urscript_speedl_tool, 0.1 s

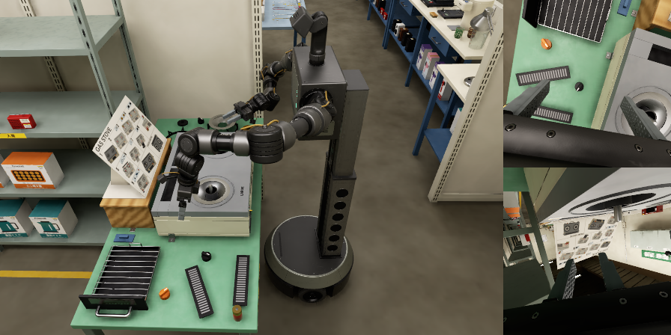R -159 1014 1559, -84 14 -53, 54 6 -84, 36. L -280 953 912, -24 97 0, 0 0 100, 110. Base. Camera 2120, -2 65 76, 100 4 0

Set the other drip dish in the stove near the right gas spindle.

speedl(in_tool([0.107, -0.143, -0.127, 0.28, -0.05, 1.01]), a=5) # right
rq_move(172) # right
speedl(in_tool([0.000, 0.000, 0.000, 0.00, 0.00, 0.00]), a=5) # left
rq_move(0) # left
set_base([0.000, 0.000, 0.00])
